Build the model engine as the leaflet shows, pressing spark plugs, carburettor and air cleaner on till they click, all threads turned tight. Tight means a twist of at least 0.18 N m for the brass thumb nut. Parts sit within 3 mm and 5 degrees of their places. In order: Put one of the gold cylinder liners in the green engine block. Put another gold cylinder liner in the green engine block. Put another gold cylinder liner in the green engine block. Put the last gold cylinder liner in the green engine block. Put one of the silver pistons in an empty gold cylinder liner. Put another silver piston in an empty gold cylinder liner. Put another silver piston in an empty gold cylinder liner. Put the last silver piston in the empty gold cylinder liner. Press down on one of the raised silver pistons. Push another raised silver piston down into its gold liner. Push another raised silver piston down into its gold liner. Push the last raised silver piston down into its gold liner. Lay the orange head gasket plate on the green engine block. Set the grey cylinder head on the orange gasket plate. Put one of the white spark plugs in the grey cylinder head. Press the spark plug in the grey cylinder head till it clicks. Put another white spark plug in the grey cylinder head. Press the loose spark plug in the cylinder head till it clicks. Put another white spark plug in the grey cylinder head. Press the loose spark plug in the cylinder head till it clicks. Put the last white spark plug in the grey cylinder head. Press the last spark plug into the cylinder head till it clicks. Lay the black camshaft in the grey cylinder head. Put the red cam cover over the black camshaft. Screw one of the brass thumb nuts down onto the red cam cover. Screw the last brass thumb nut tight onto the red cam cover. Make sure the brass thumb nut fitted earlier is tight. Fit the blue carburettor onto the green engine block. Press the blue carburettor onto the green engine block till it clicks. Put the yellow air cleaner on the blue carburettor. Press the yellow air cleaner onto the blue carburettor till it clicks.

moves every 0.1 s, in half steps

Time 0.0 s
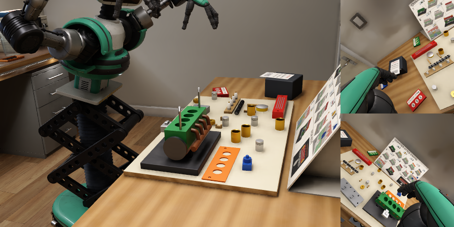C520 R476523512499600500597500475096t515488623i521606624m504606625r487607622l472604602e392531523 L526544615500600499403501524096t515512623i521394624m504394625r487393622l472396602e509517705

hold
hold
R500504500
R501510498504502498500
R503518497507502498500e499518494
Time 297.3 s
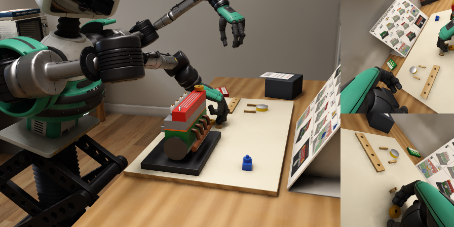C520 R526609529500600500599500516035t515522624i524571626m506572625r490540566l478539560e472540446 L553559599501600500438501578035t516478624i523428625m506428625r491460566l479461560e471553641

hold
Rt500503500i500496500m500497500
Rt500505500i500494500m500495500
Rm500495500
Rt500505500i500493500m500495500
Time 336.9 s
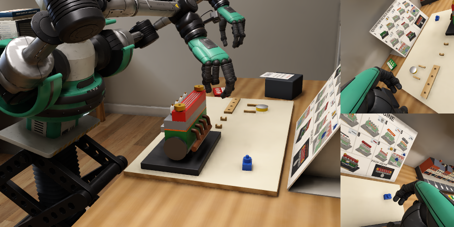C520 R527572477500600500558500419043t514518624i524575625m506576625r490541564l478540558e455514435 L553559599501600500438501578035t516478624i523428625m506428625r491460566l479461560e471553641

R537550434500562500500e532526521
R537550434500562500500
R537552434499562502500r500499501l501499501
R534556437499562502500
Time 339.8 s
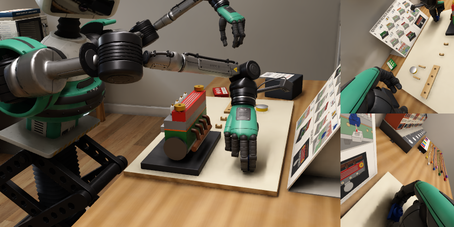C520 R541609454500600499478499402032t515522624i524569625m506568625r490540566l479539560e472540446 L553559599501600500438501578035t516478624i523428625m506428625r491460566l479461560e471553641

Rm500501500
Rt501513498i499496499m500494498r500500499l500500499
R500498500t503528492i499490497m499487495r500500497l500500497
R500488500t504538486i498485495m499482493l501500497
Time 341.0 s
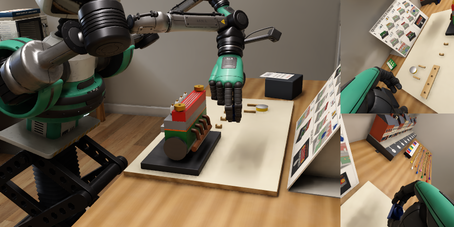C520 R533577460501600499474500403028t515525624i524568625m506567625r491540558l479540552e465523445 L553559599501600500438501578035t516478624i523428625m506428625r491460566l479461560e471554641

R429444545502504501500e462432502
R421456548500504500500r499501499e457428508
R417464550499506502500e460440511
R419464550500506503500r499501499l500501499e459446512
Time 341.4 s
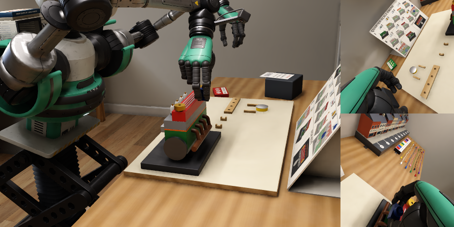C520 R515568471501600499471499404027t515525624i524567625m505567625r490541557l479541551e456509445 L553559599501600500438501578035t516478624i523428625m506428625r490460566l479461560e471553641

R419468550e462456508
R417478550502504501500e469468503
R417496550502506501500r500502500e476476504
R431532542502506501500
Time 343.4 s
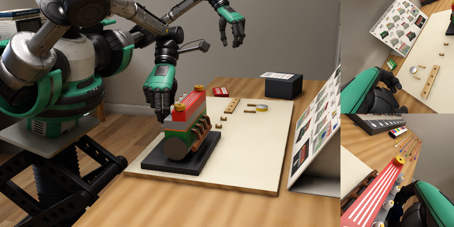C520 R494587484501600499470499405028t514524624i523567625m507567625r490543556l478542550e456507447 L553559599501600500438501578035t516478624i523428625m506428625r491460566l479461560e471553641

Ri499486496
Rt503531490
R498502499t503531489i498485495m500484493
R498506499
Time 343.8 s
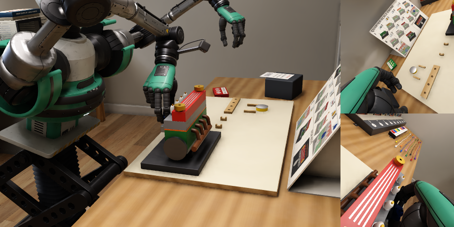C520 R494588484501600499470499405028t514524624i524567625m507567625r490543556l478542550e456507447 L553559599501600500438501578035t516478624i523428625m506428625r491460566l479461560e471553641

R498508499
R500506500
R500504500t504533488i498484495m498483493
Rt504536486i498483494m498482492
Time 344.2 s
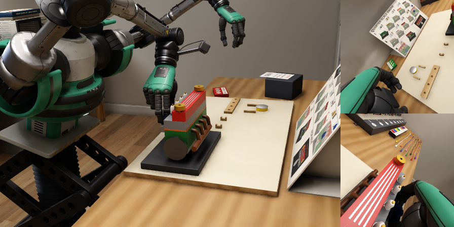C520 R494588484501600499470499405028t514524624i524567625m507567625r490543556l478542550e456507447 L553559599501600500438501578035t516478624i523428625m506428625r491460566l479461560e471553641

hold
hold
R498496499
R498490499t504533488i497485495m499484493
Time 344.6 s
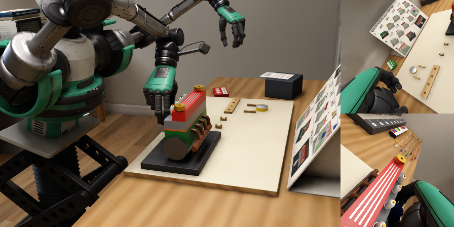C520 R494588484501600499470499405028t514524624i524566625m507567625r490543556l478542550e456508447 L553559599501600500438501578035t516478624i523428625m506428625r491460566l479461560e471553641

Rt503526492i498489497m499487495
hold
R500498500
hold
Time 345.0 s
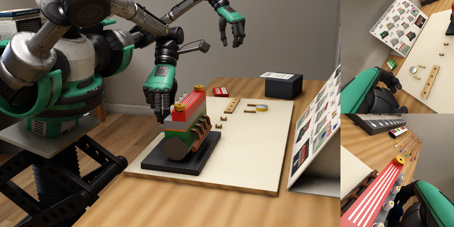C520 R494588484501600499470499405028t515524624i524567625m506567625r490543556l478542550e456507447 L553559599501600500438501578035t516478624i523428625m506428625r491460566l479461560e471553641

hold
hold
R500498500
hold
R500498500
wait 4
R499502502
R499506502e499496504
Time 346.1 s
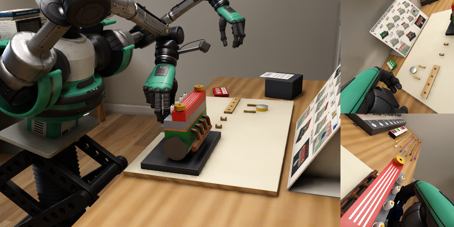C520 R494588484501600499470499405028t515524624i524567625m506567625r490543556l478542550e456507447 L553559599501600500438501578035t516478624i523428625m506428625r491460566l479461560e471553641

R498508499
R500506500
hold
hold
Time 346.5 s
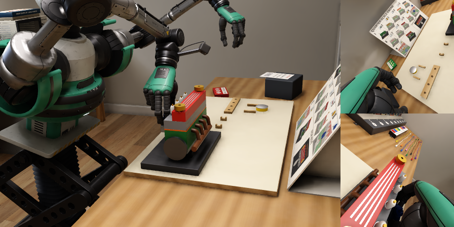C520 R494589484501600499470499405028t515524624i524567625m506567625r490543556l478542550e456507448 L553559599501600500438501578035t516478624i523428625m506428625r490460566l479461560e471553641

hold
R498502499
R498508499
R500512500
R500516500t503527491i498487496m500486495
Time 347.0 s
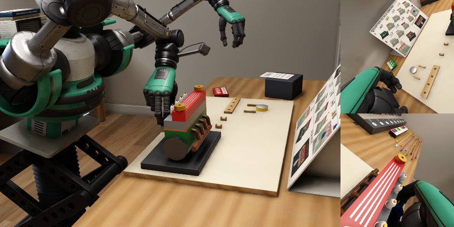C520 R494590484501600499470499405028t515524624i524567625m506567625r490543556l478542550e456507448 L553559599501600500438501578035t516478624i523428625m506428625r491460566l479461560e471553641

R500520500t503531489i498485495m500485494
R500524500t504534487i497483494m500483493
R500526500t504536486i498484495m499483493
R500528500
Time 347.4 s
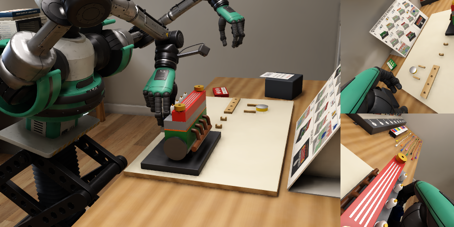C520 R494590484501600498470499405028t515524624i523566624m507566624r490543556l478542550e456508448 L552559599501600500438501578035t516478624i523428625m506428625r490460566l479461560e471553641

R500528500
R500530500
hold
hold
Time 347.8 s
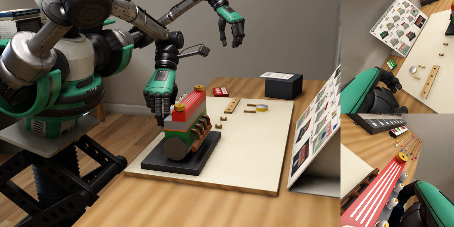C520 R494591484501600498470499405027t515524624i524566624m506566623r490543556l478542550e457508448 L552559599501600500438501578035t516478624i523428625m506428625r491460566l479461560e471553641

R501496498t503528491i498488497m500487497
R500494500t501510498i499497499m500495499
R498498499t500499500i500502500m500499499
Rt500498500i500504500m500500498
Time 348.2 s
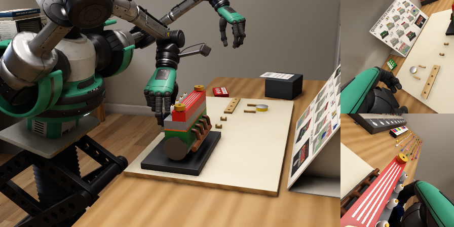C520 R494590484500600499470499405028t515523624i525565624m506568624r490543556l478542550e456508448 L553559599501600500438501578035t516478624i523428625m506428625r491460566l479461560e471553641

R497498500t500498500i500503500m500501499
Rt500498500i499503500m500501499
R500492500t500494500i499506501m500505501r500499501l500499501
R500484500t500495500i499508500m500507501r500499502l500499503
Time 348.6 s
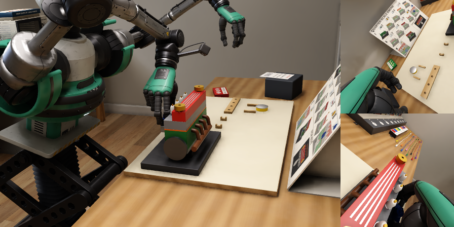C520 R494589484501600499470499405035t515520624i524570625m506570623r490543556l478542550e456507448 L553559599501600500438501578035t516478624i523428625m506428625r491460566l479461560e471553641

R498476499t500497500i500506501m500506502r500498506l501498506
R498468499r500499504l500500505
R498460496t500501500r500498507l500499502
R496458489502500501500r500499505l500500502
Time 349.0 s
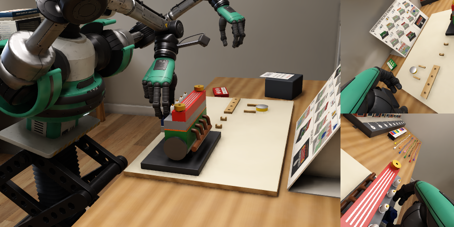C520 R494582484501600499470499405044t515517624i524576626m506576625r490541561l478540556e453505446 L553559599501600500438501578035t516478624i523428625m506428625r491460566l479461560e471553641

R491472477
R487494469502500501500r500500502
R491508474l500500502
R494510485
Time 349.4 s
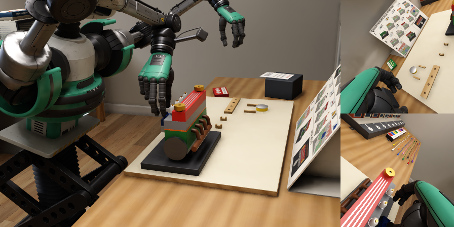C520 R492580478500600500470500405043t515518624i524576626m506576625r490540566l478540557e450504441 L553559599501600500438501578035t516478624i523428625m506428625r491460566l479461560e471553641

R497506495
Rl501500501
R500500500
hold
R500502500l500499501
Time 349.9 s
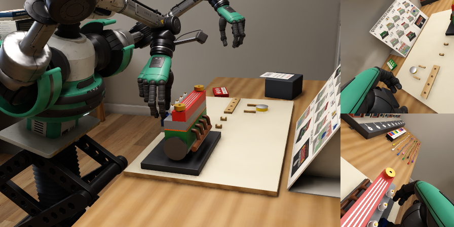C520 R491580477500600500470500405043t515518624i524576626m506576625r490540566l479540559e450505441 L553559599501600500438501578035t516478624i523428625m506428625r491460566l479461560e471553641

R500506500
R500510500
R500514500
R500516500
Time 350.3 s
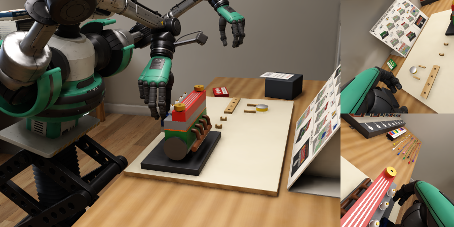C520 R491581478501600500470500405043t515518624i524576626m506576625r490540566l479539560e450505440 L552559599501600500438501578035t516478624i523428625m506428625r491460566l479461560e471553641

R498522499
R498526499t501499501
R498526499
R500528497
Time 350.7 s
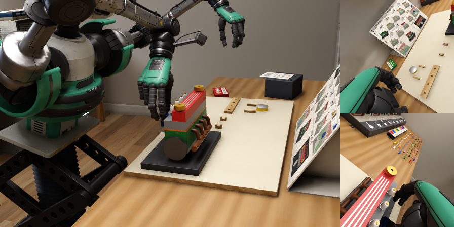C520 R491582478502600502470502405042t515519623i524576626m506576625r490540566l479539560e450505440 L552559599501600500438501578035t516478624i523428625m506428625r491460566l479461560e471553641

hold
R498530499t501498502
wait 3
R500532497t502496502
hold
hold
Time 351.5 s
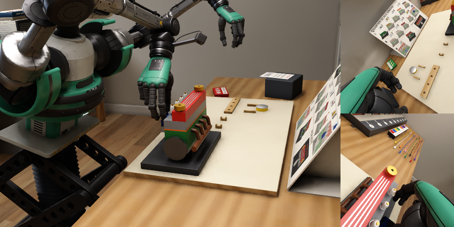C520 R492582478502600503470504405041t514520624i524576626m506576625r490540566l479539560e450506439 L552559599501600500438501578035t516478624i523428625m506428625r491460566l479461560e471553641

R498512499t502495502e505490522 Lt499503500i500497500m500497500
R498492499e491474529 Lt499508500i500493500m500493500
R499470494493494502500e482472519 Lm500493500
R496450486494484501500t500500499e470476496 L501502498500498500500t500505500
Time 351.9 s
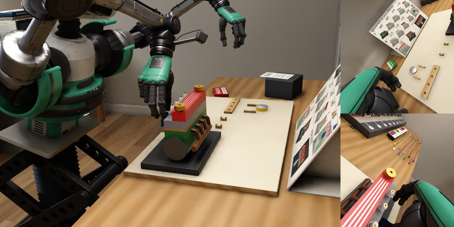C520 R491581477500600502471502404046t516515626i524576626m506576625r490540566l479539560e447502441 L553560599501600500438501578044t515482625i523423625m506424625r491460566l479461560e471553641

R488448461497466500500t499503499e451484462 L505516481500486500500
R484460435499448502500e438504425 L516536459500472500500
R484474416500442500500t499502499 L527554439500460500500
R483484411500440500500 L533566429500452500500
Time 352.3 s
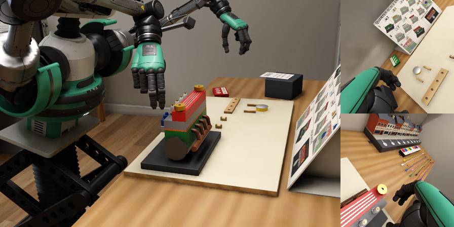C520 R489570465500600501505501400043t515518625i524576626m506576625r490540566l479539560e434502427 L556566591500600500424500565049t515485624i523421625m506421625r491460566l479461560e471553641

R484486413498440499500 L536572426500448500500
R482484415498440499500e404580402 L536572426500446500500
R484486413499440502500e403604407 L536572426501446498500
R483488411499440502500e398616425 L536572426501446498500
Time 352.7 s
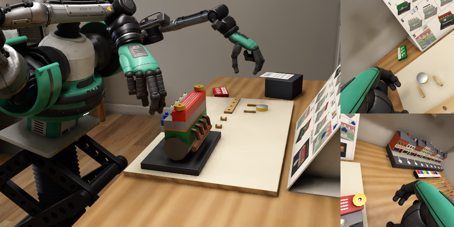C520 R485567446500600501549501413043t515518624i524576626m506576625r490540566l479539560e413518406 L565582575500600500405500530050t515485624i523421625m506421625r491460566l479461560e479550637

R482488412498440499500e396620447 L536572426500446500500
R481486411498440499500e398614470 L536572429500448500500
R481486411497440500500 L531560438500454497500
R482488412500438500500 L524548452501464498500
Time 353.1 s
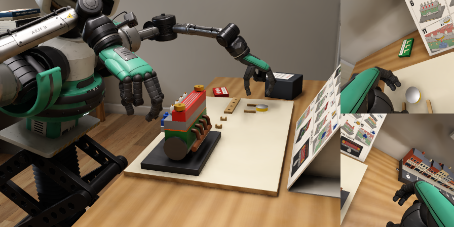C520 R481564426500600500582500443043t515518624i524576626m506576625r490540566l479539560e391542399 L572597560500600500400500492050t515485624i523421625m506421625r491460566l479461560e494546626

R482486415500438500500 L513526475501480498500
R481484414498440499500 L504508493
R481484414498440499500
R483486418498440499500
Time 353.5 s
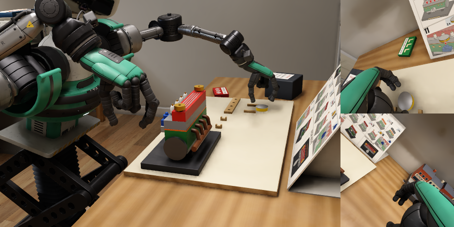C520 R477560407500600501599500486043t515518624i524576626m506576625r490540566l479539560e380553401 L574600557500600500401500483050t515485624i523421625m506421625r491460566l479461560e498546621

R486488429497448500500
R489490444497460500500
R494494469498478499500
hold
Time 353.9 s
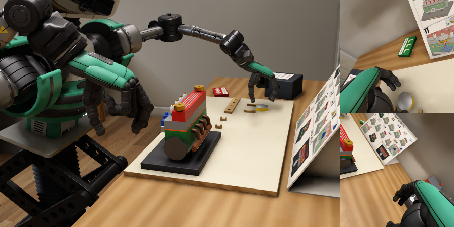C520 R475558395501600500599499515043t515518624i524576626m506576625r490540566l479539560e380552400 L574600556500600500401500484050t515485624i523421625m506421625r491460566l479461560e498546621

hold
hold
L502512501
L500522503
